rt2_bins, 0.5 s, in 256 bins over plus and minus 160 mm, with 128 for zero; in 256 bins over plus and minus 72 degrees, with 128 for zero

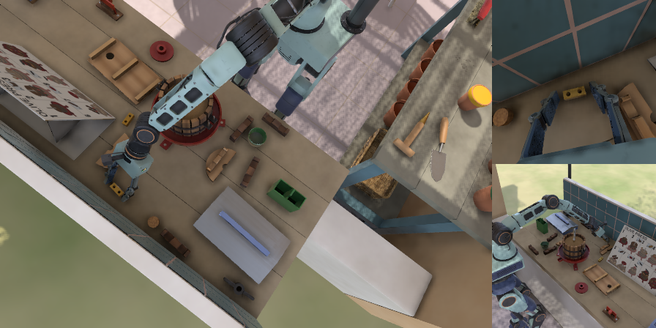R 822 -47 26, 60 -1 -80, -3 -100 -1, 68. Base. Camera 774 256 1019, -29 -6 -96, -67 73 16

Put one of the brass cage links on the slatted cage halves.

0 128 128 128 128 128 128 191 128 128 128
